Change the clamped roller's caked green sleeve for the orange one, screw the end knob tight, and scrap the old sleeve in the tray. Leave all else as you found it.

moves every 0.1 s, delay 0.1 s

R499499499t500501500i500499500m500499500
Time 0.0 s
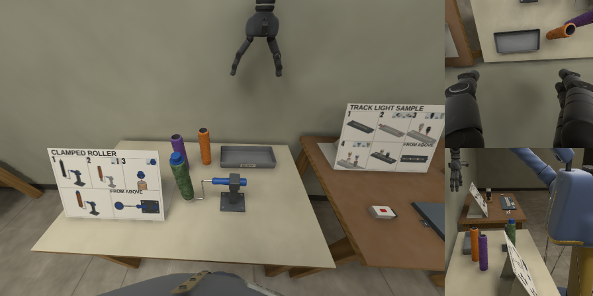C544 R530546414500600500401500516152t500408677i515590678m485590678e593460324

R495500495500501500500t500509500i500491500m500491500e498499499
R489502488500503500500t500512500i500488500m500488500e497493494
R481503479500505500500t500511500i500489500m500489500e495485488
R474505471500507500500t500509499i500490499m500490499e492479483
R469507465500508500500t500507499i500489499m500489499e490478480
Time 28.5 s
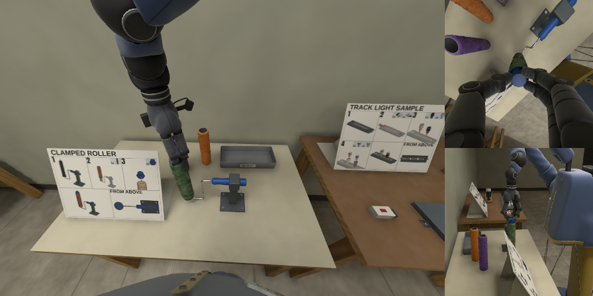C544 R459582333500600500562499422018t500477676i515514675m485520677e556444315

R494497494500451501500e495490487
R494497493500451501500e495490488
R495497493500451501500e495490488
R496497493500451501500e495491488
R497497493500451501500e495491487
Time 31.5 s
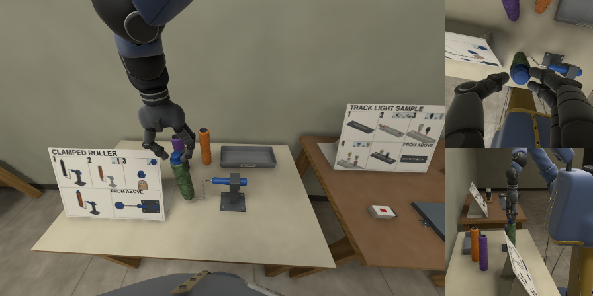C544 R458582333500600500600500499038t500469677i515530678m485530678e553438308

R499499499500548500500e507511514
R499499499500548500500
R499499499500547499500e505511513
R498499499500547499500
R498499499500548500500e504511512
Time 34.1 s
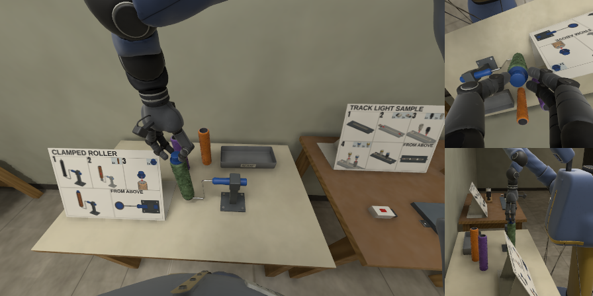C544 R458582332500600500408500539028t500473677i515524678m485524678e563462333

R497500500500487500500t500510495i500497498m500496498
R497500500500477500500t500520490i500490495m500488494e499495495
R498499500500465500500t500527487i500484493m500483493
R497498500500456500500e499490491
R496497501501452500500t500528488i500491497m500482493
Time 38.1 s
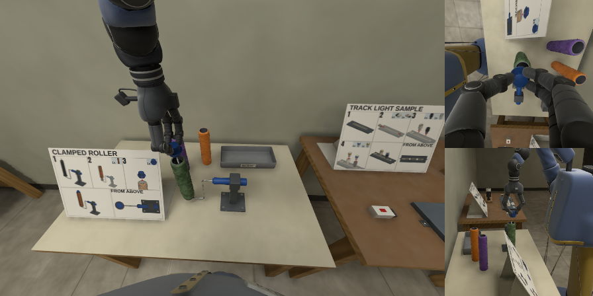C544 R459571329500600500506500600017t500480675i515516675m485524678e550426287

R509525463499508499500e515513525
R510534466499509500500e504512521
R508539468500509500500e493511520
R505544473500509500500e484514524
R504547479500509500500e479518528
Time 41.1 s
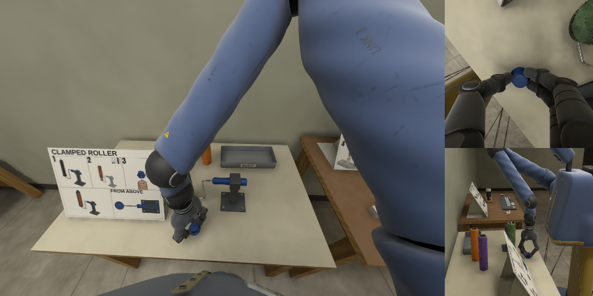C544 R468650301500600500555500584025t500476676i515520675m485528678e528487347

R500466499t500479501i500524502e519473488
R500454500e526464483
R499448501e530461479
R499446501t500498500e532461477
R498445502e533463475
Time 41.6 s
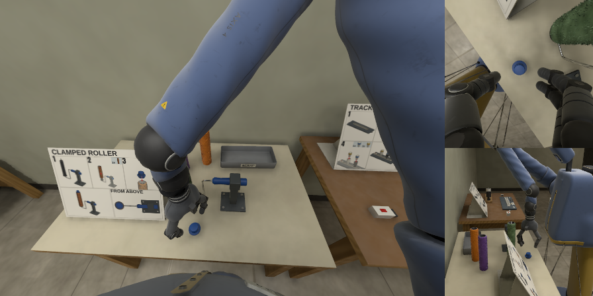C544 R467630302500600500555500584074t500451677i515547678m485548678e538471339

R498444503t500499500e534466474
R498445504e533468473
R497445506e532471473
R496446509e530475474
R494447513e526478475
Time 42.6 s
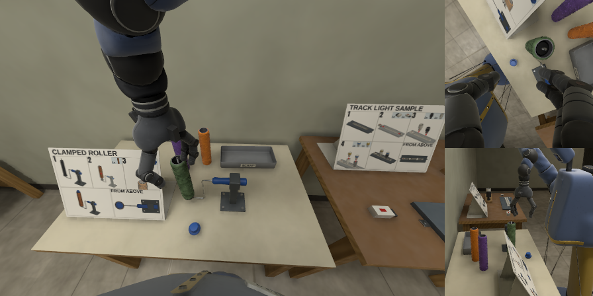C544 R463578317500600499555500584075t500450677i515548678m485548678e564443314

R487513537e485510513
R491521524e486511514
R496528511e489514516
R498535502e490517519
R499536500e490519519
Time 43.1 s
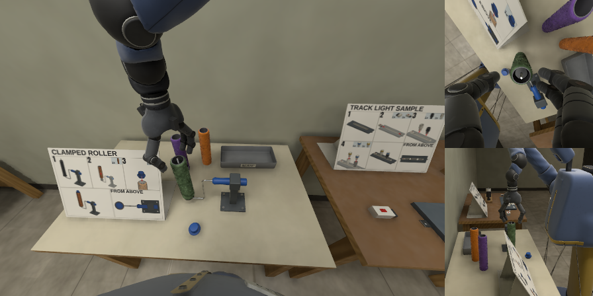C544 R459587332501600499555501584075t500450677i515548678m485548678e557449321

R499528499e492514515
R499516499
R499506499
hold
hold
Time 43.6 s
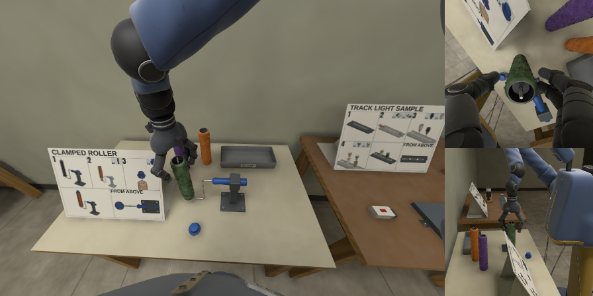C544 R458600332500600499555500584075t500450677i515548678m485548678e553456328

R499499499t500504500i500496500m500496500
Rt500512500i500488500m500488500
Rt500512500m500488500
Rt500512500i500488500m500488500
Rt500501500i500499500m500499500
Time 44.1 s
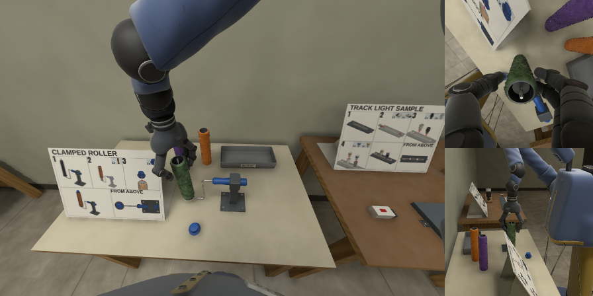C544 R458600333500600499555500584055t500461677i515538678m485539678e553456328

Rt500505498i500497499m500496499
Rt500514495i500490497m500488497
Rt500525492i500481495m500480495
R499498499t500524492i500481495m500479494
R499490499t500526492i500478495m500476494
R499480499
R499467499
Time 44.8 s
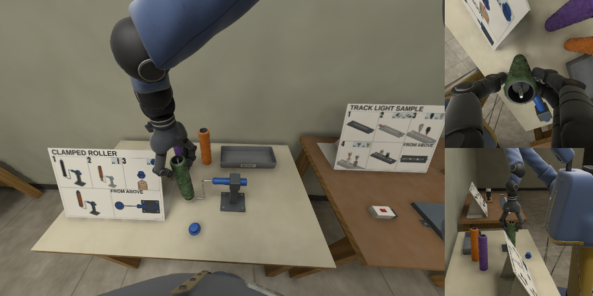C544 R458598332500600500555500584046t500466675i515534677m485536677e553455327

R499457499
R499450499e514478475
R499448499e513477473
R499447499e511478473
R498447499e510480473
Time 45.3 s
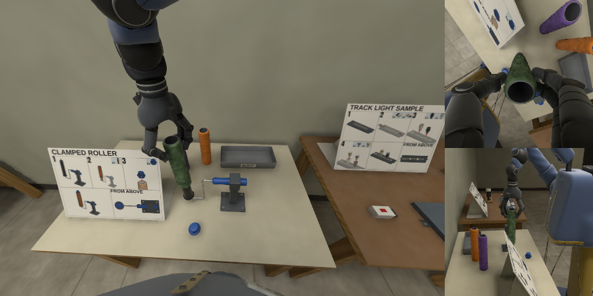C544 R459575332500600500555500584046t500466676i515534677m485536678e560444315

R498448499e508481473
R498448500e505482473
R498449500e504482473
R499453499e502484474
R501463502e501488479
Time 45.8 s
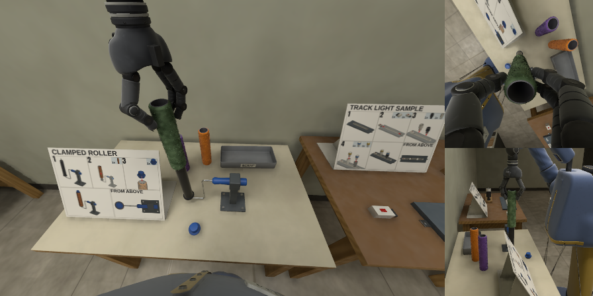C544 R458546333500600500555500584046t500466676i515534677m485536678e565433299

R504475506
R510492513
R516507520
R521520526
R524528528
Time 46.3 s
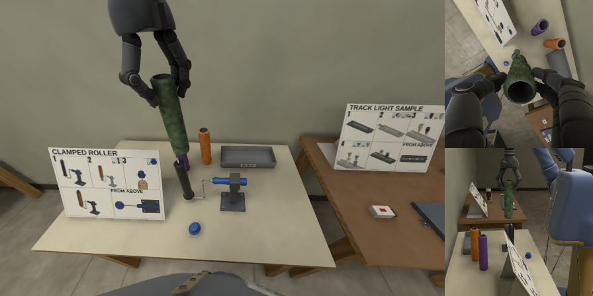C544 R463536339500600499555501584046t500466676i515534677m485536678e568430294

R524533528
R522535526
R520537524
R518540522e509516522
R515543518e507518523
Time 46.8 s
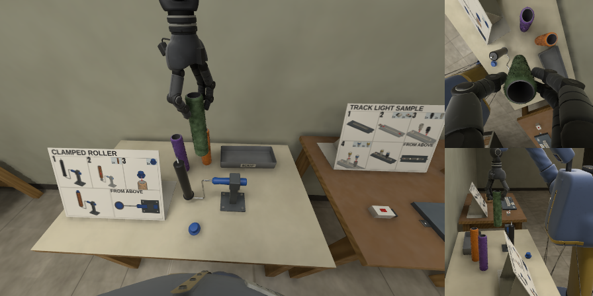C544 R477555354500600499555501584046t500466676i515534677m485536678e574438305

R513545515501501500500e505520525
R510547512e504522526
R508548510e502524527
R506550507e500525527
R503549505
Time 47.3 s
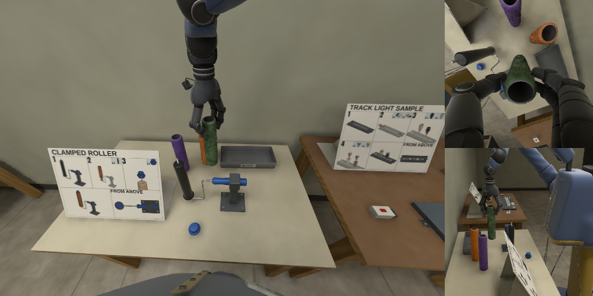C544 R484582363500600499556501583046t500466676i515534677m485536678e576449319

R502548503
R501545501
R500536499
R499525499
R499514499e497508507
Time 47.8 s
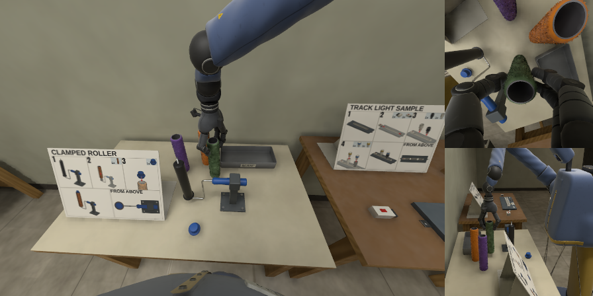C544 R486609364500600499556501583046t500466676i515534677m485536678e574465333

R499507499
hold
hold
hold
R499500499t500514497i500489498m500488498
Rt500499500i500499500m500499500
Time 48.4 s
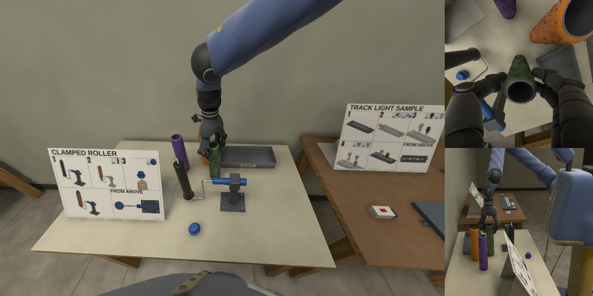C544 R486612365500600500556500583047t500466676i515534677m485536678e573465334

Rt500499500i500501500m500501500
R499499499t500498500i500503500m500503500
Rt500497500i500504500m500504500
R499497499t500492500i500508500m500508500
R499491499t500487500i500512500m500512500
R499483499i500510500m500508500
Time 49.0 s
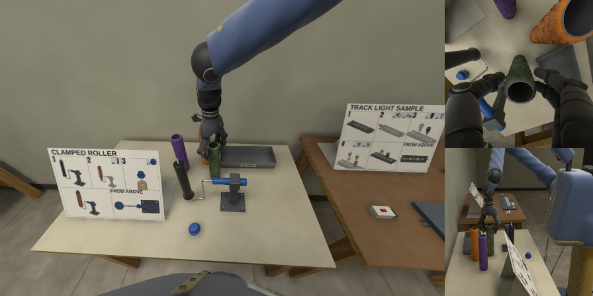C544 R486611364500600499556500583060t500459676i515540678m485542678e573465334

R499472499
R499465500
R498468501
R496474504
R492481513e491493495
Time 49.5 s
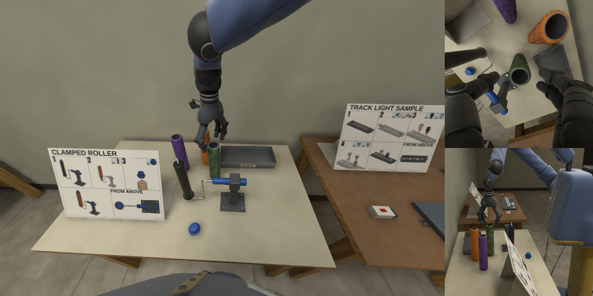C544 R486596365500600500555500583076t500450676i515548678m485548678e576458327

R487486523
R482491533
R479494538
R480497536
R483500530
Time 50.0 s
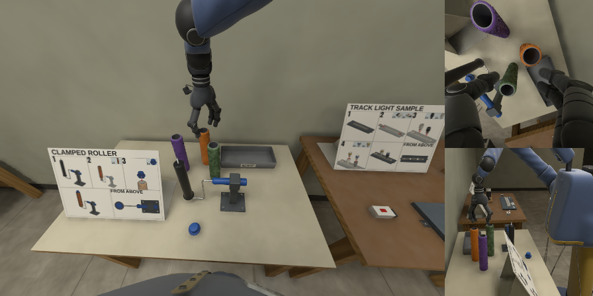C544 R478591381500600499556501583076t500450676i515548678m485548678e567457328

R489503519
R494505510
R497503504
hold
hold
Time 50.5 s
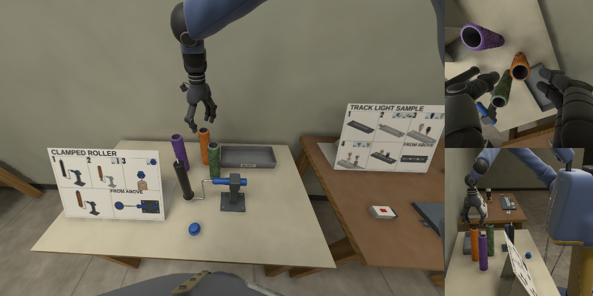C544 R474593389500600499556501583076t500450676i515548678m485549678e559460332

hold
hold
R499506500
R499514500
R499523500
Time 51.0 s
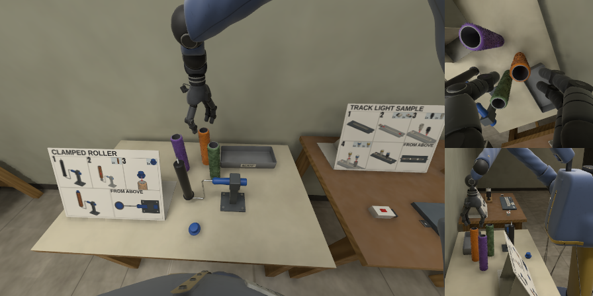C544 R474595389500600499556500583076t500450676i515548678m485549678e559461332

R499529500
R499530499
R499526499
R499519499
R498512498
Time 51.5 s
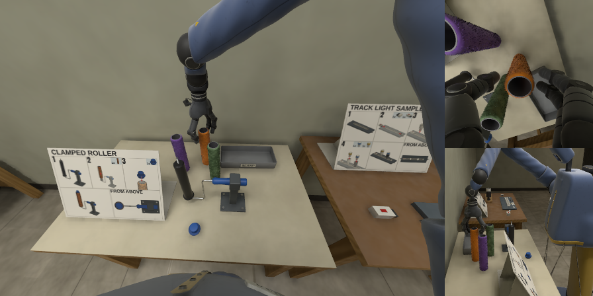C544 R474610390500600499556500583076t500450676i515548678m485548678e558469339

R499505498
hold
hold
hold
Rt500504500i500496500m500496500
Rt500512500i500488500m500488500
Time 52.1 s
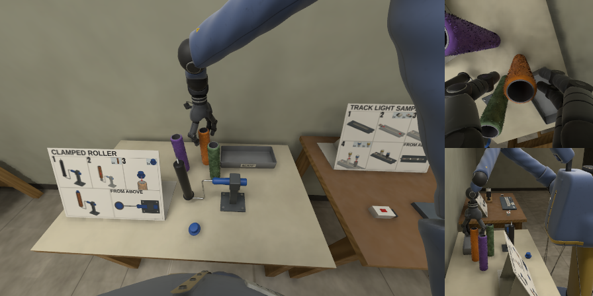C544 R474612389500600499556500583076t500450676i515548678m485548678e558471340

Rm500488500
Rt500512500i500488500m500488500
Rt500503500i500499500m500498500
Rt500506499i500495499m500495499
Rt500516496i500488497m500487497
Rt500526492i500480495m500478494
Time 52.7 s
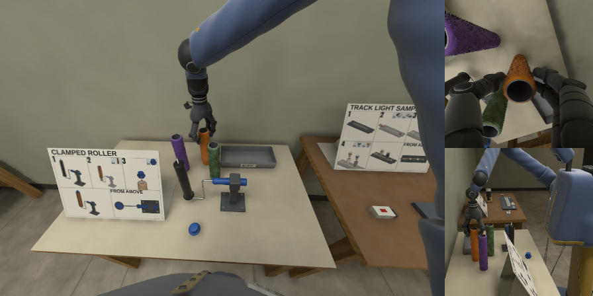C544 R474612389500600499556500583050t500463676i515536678m485537678e558471340

R498497500t500526491i500480495m500478494
R498489500t500527491i500479495m500477494
R499478499t500527491e500488491
R499465498e501480486
R499454496i500479494m500477494
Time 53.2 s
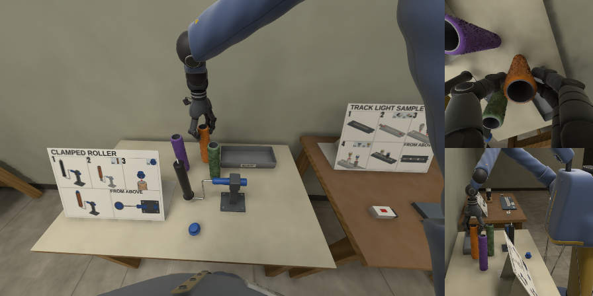C544 R474605389500600500556500583046t500465676i515534677m485535678e558468338

R498448495
R497446494
R496445492
R496446489
R495448484
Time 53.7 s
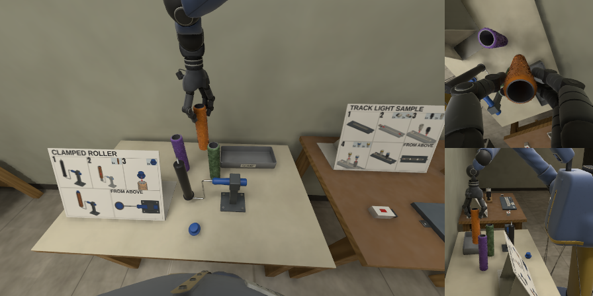C544 R473577386500600500556500583046t500465676i515534677m485535678e560454326

R493449479
R492453474
R491456469
R489461463
R488467458
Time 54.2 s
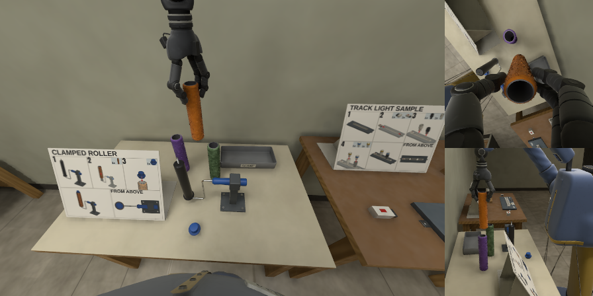C544 R469549371500600500556500583046t500465676i515534677m485535678e562438308

R486474453
R485478451e502488480
R485481450
R485483451
R487487456
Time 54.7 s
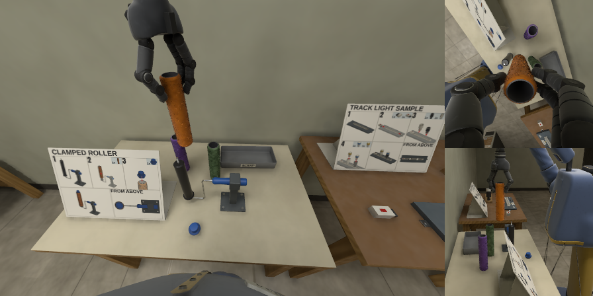C544 R462537347500600501556499583046t500465676i515534677m485535678e564432298

R489494463
R492501476
R495506488
hold
hold
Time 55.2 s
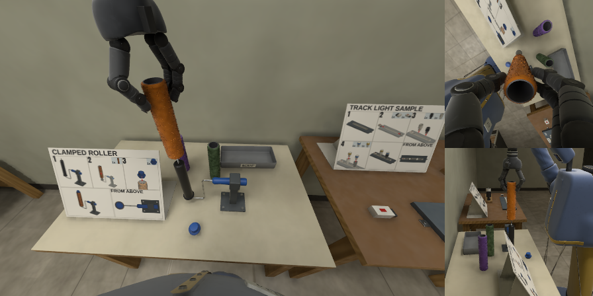C544 R459537333500600500556500583046t500465676i515534677m485535678e565431296

hold
hold
hold
R499510498
R500519498
R500521499
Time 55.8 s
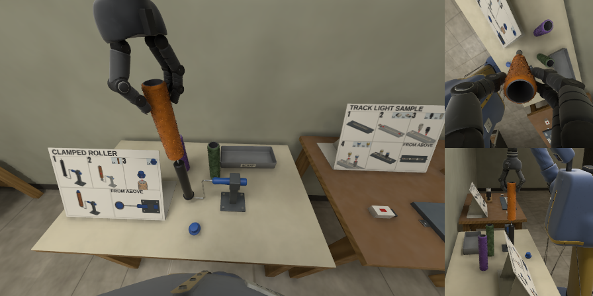C544 R459539333500600500556500583046t500465676i515534677m485535678e566431297

R499518499
R498513498
R498509498
R499504499
hold
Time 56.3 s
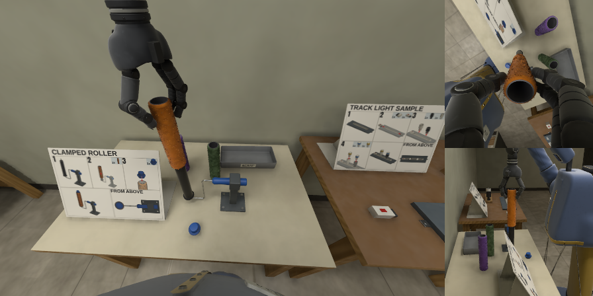C544 R459548333500600499556500583046t500465676i515534677m485535678e566435303

R499499499
hold
R499501499
R498508499
R498518499e497506509
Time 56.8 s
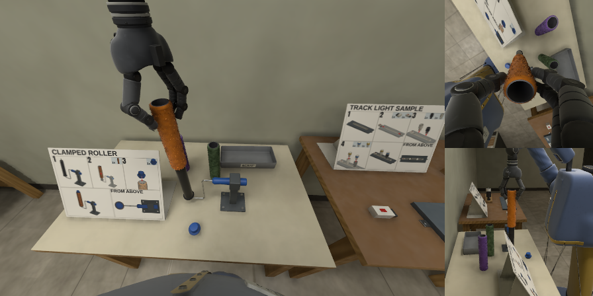C544 R459550333500600500556500583046t500465676i515534677m485535678e565436304

R499530499
R499538499
R499543499
R499544499
R499544498e491519523
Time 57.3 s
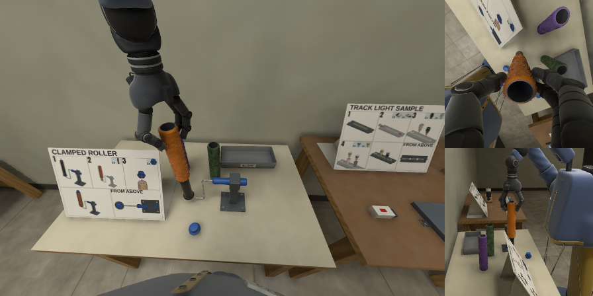C544 R459569333500600499556500583046t500465676i515534677m485535678e563442312

R498543498e490518522
R499543498
R499542499
R499535499
R499526499
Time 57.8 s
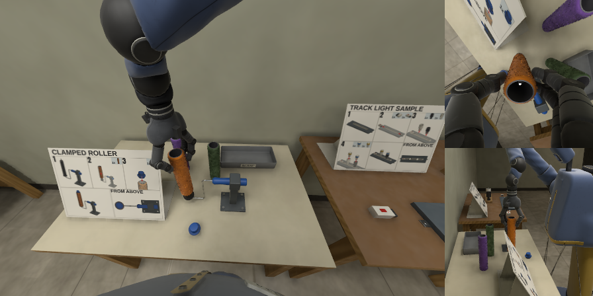C544 R459593333501600499556500583046t500465676i515534677m485535678e557453325

R499517498
R499509498
R499503499
R499501499
hold
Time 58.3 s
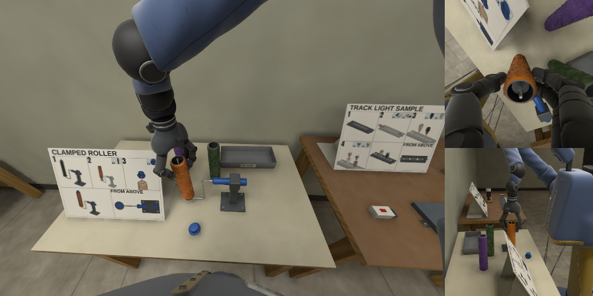C544 R459600333500600500556500583046t500465676i515534677m485535678e554458330

hold
Rt500514497i500489498m500488498
R499501499500499500500t500501500i500499500m500499500
Rt500499500i500501500m500501500
R499500499t500497500i500503500m500503500
Rt500497500i500503500m500503500
R499497499t500493500i500507500m500507500
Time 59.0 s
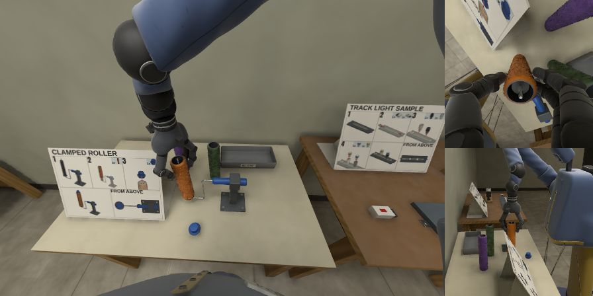C544 R459600333500600500555500584052t500463676i515537678m485538678e554458330

R499489499t500493500
R499479499m500504500e506489490
R500466499e510482483
R500457498t500499501e513479479
R500459495e512482480
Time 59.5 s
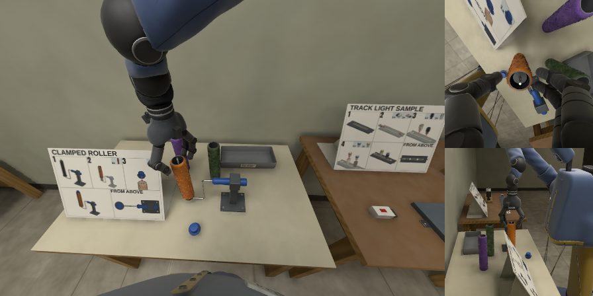C544 R459589332500600500555500584065t500456676i515543678m485543678e557453325

R501467491e511486483
R504481480e510491488
R508495468e510495494
R510509459e508501500
R511521456e503506506
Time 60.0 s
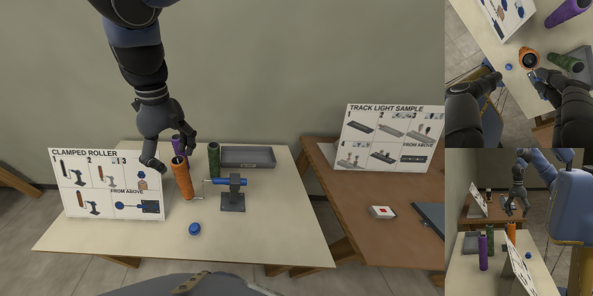C544 R463579319500600500555500584065t500455677i515543678m485543678e564445316

R510534462e495512514
R507543471e487517521
R504549478e481523526
R503551484e478526527
R503552488e475529528
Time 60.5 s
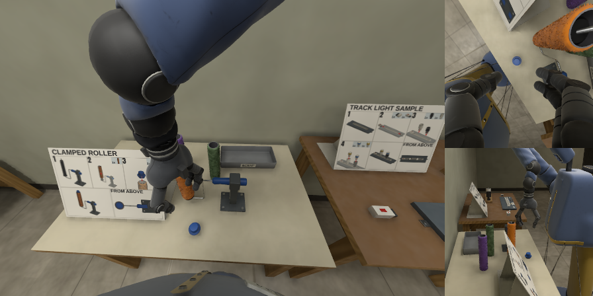C544 R467600305500600500555500584065t500455677i515543678m485543678e558452324

R502552490e473533529
R501553493e472536528
R500552495e472537526
R500547497e475535523
R499540498e480532520
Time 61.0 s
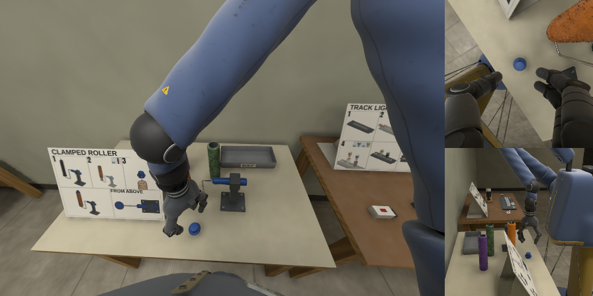C544 R468630301501600499555500584065t500455677i515543678m485543678e541470339

R499528498e487523513
R500516498
R500506499
hold
hold
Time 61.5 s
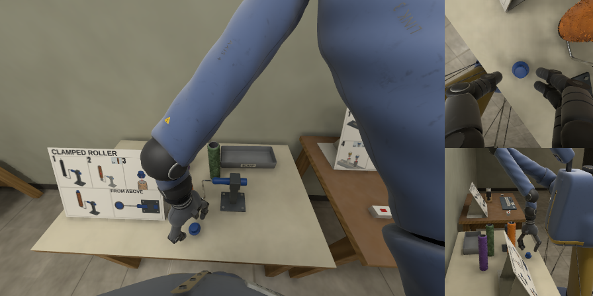C544 R468641301500600500555500584065t500455677i515543678m485543678e534481345

R500510500500501500500t500504500i500496500m500496500
R499520500t500505500m500495500
R499521500t500505500i500495501m500495500
R499516500t500505500i500496500m500495500
R499509499t500505500i500495500m500495500
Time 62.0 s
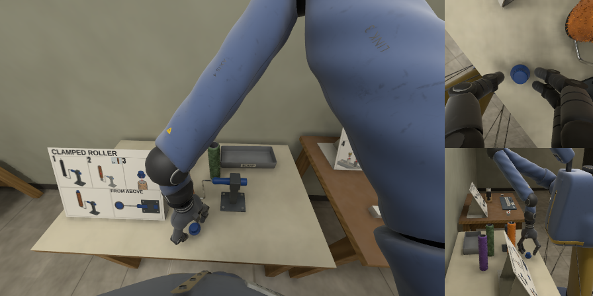C544 R468649301500600499556501583056t500460677i515539678m485539678e531487348

Rt500504499i500498499m500497499
Rt500510498i500493499m500493499
Rt500503499i500498500m500498500
Rt500502501i500498501m500498501
Rt500507501i500492501m500492501
